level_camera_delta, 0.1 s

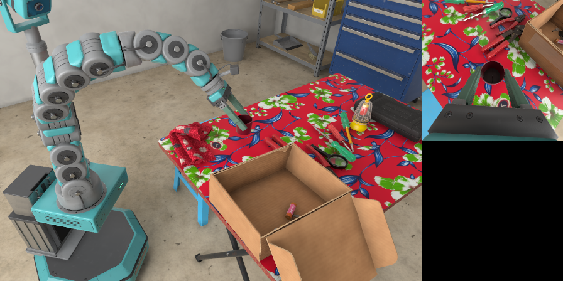R 103 553 803, 64 76 -15, -24 0 -97, 51. Camera 1372, 0 62 79, 100 0 0

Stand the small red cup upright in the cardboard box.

R500495497500500500495
